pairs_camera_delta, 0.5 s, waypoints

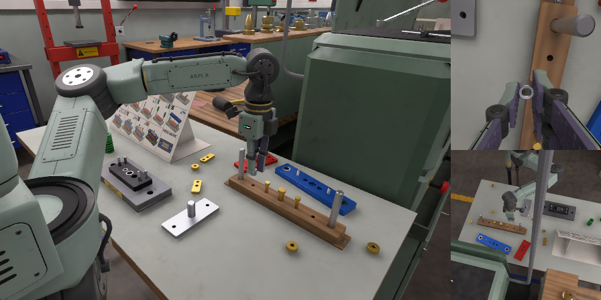R 72 39 712, -1 88 47, 59 -37 71, 13. Base. Camera 485, 2 -88 -47

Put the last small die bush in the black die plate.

position x=-191 y=-21 z=+25 rotation rx=-0.2 ry=-4.3 rz=-1.8 grip=-12
